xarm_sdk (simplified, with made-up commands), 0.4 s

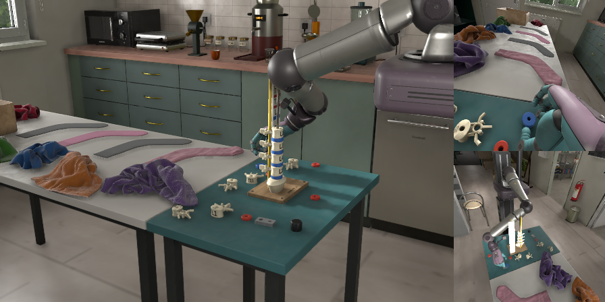R 556 -247 34, 13 43 -89, 95 -30 0, 27, tips 16 18 107, 16 76 108, 7 43 74, -10 40 66, -22 39 60. Base. Camera -64 1127 561, 45 -83 -32, -88 -47 -1
arm.set_servo_cartesian([556.1, -247.3, 33.7, -179.8, -27.0, 72.4])
arm.set_gripper_position(237)
arm.move_thumb(16.5, 17.7, 106.9)
arm.move_index(16.1, 75.8, 107.7)
arm.move_middle(6.5, 43.2, 73.8)
arm.move_ring(-9.8, 40.4, 65.8)
arm.move_little(-21.5, 38.9, 59.6)
base.move(0.0, 0.0, 0.0)

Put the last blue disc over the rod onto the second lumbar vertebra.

arm.set_servo_cartesian([564.7, -251.8, 0.7, -179.8, -27.1, 72.4])
arm.set_gripper_position(173)
arm.move_thumb(16.5, 22.7, 106.9)
arm.move_index(16.1, 70.8, 107.7)
arm.move_middle(6.5, 43.5, 73.2)
arm.move_ring(-9.8, 40.5, 66.0)
arm.move_little(-20.8, 39.5, 59.1)
base.move(-0.1, 0.0, 0.0)
